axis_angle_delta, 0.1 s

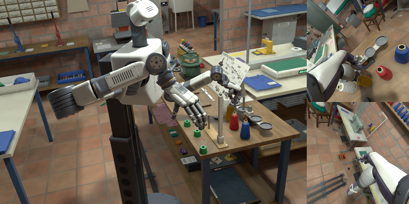R 359 -420 476, 0 -1 -100, 96 -29 0, 96, tips 15 -12 123, 21 106 124, 4 106 125, -13 107 122, -28 104 102. L 476 359 167, 1 3 -100, -92 -39 -2, 4, tips 15 -38 124, 24 -56 126, 6 -58 125, -11 -43 56, -22 -42 51. Base. Camera 549 -1262 976, -31 84 -44, 95 30 -10

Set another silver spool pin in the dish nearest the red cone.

right position: 0.0 0.0 0.0; rotation: 0.95 -0.24 0.20 0.1; thumb: 0.0 0.0 0.0
left position: 5.4 -0.2 -0.9; rotation: 0.06 -0.10 0.99 10.3; gripper: 0.0; thumb: 0.1 -1.1 -0.4; index: -0.2 0.6 -0.2; middle: 0.0 0.5 -0.2; ring: 0.0 0.0 0.0; little: 0.1 0.0 0.0
base: 0.0 0.0 0.0
